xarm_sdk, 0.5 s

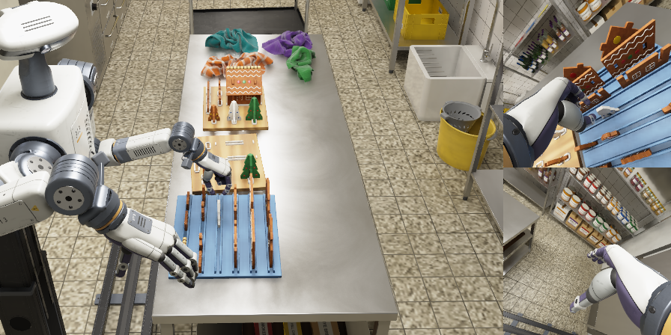R 365 -507 1430, 0 0 -100, 100 0 0, 96, tips 15 -12 123, 21 106 124, 4 106 125, -13 107 122, -28 104 102. L 436 283 977, 0 0 -100, -100 -2 0, 11, tips 15 -29 124, 16 -65 125, 6 -44 74, -10 -40 66, -22 -39 60. Base. Camera 511 -1255 2189, 1 81 -59, 100 -1 1
right.set_servo_cartesian([365.5, -506.7, 1429.8, -180.0, 0.0, 90.0])
right.set_gripper_position(850)
right.move_thumb(14.9, -12.0, 123.1)
right.move_index(21.1, 105.7, 124.2)
right.move_middle(3.9, 106.3, 125.3)
right.move_ring(-12.6, 106.7, 121.6)
right.move_little(-28.1, 104.4, 102.2)
left.set_servo_cartesian([435.7, 282.9, 976.5, -180.0, 0.1, -88.9])
left.set_gripper_position(94)
left.move_thumb(14.9, -28.6, 124.1)
left.move_index(15.6, -64.9, 125.0)
left.move_middle(6.5, -43.5, 74.1)
left.move_ring(-9.6, -40.3, 65.6)
left.move_little(-21.7, -39.4, 59.5)
base.move(0.0, 0.0, 0.0)

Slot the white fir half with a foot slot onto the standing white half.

right.set_servo_cartesian([365.4, -507.0, 1429.7, -180.0, 0.0, 90.0])
left.set_servo_cartesian([435.5, 282.7, 966.2, -180.0, 0.1, -89.4])
left.set_gripper_position(95)
left.move_thumb(15.0, -28.6, 124.1)
left.move_index(15.5, -65.2, 125.0)
left.move_middle(6.1, -43.5, 74.6)
left.move_ring(-9.6, -40.4, 65.7)
left.move_little(-21.6, -39.4, 59.6)
